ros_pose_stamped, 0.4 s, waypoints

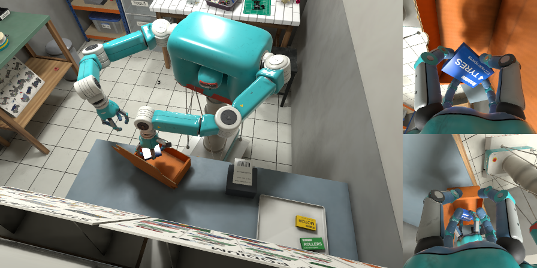R 491 -229 955, -8 21 -97, -64 74 21, 39, tips 0 -26 124, 27 0 123, 0 26 124, -27 0 124. L 512 -65 882, 11 -4 -99, 66 75 4, 49, tips 0 30 122, 41 0 123, 0 -32 123, -41 0 123. Base. Camera 821 360 1747, -47 -27 -84, -48 88 -2
right_pose: {position: {x: 0.4911, y: -0.2287, z: 0.9551}, orientation: {x: 0.346, y: -0.931, z: -0.113, w: 0.001}}
right_gripper: {position: 0.0390}
right_thumb: {thumb_x: 0.0000, thumb_y: -0.0262, thumb_z: 0.1235}
right_index: {index_x: 0.0267, index_y: 0.0000, index_z: 0.1233}
right_middle: {middle_x: 0.0000, middle_y: 0.0262, middle_z: 0.1237}
right_ring: {ring_x: -0.0270, ring_y: 0.0000, ring_z: 0.1237}
left_pose: {position: {x: 0.5121, y: -0.0650, z: 0.8824}, orientation: {x: 0.352, y: 0.934, z: 0.001, w: 0.056}}
left_gripper: {position: 0.0494}
left_thumb: {thumb_x: 0.0000, thumb_y: 0.0303, thumb_z: 0.1224}
left_index: {index_x: 0.0414, index_y: 0.0000, index_z: 0.1227}
left_middle: {middle_x: 0.0000, middle_y: -0.0325, middle_z: 0.1228}
left_ring: {ring_x: -0.0411, ring_y: 0.0000, ring_z: 0.1227}
base: {forward: 0.0000, left: 0.0000, turn_left: 0.000}

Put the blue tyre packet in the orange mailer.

right_pose: {position: {x: 0.4909, y: -0.2285, z: 0.9547}, orientation: {x: 0.345, y: -0.932, z: -0.112, w: 0.000}}
right_gripper: {position: 0.0386}
right_index: {index_x: 0.0271, index_y: 0.0000, index_z: 0.1233}
right_middle: {middle_x: 0.0000, middle_y: 0.0263, middle_z: 0.1237}
right_ring: {ring_x: -0.0271, ring_y: 0.0000, ring_z: 0.1236}
left_pose: {position: {x: 0.5156, y: -0.0784, z: 0.8292}, orientation: {x: 0.351, y: 0.934, z: -0.001, w: 0.059}}
left_gripper: {position: 0.0348}
left_thumb: {thumb_x: 0.0000, thumb_y: 0.0180, thumb_z: 0.1175}
left_index: {index_x: 0.0206, index_y: 0.0000, index_z: 0.1181}
left_middle: {middle_x: 0.0020, middle_y: -0.0125, middle_z: 0.1158}
left_ring: {ring_x: -0.0211, ring_y: 0.0000, ring_z: 0.1181}
base: {forward: 0.0001, left: 0.0000, turn_left: 0.001}
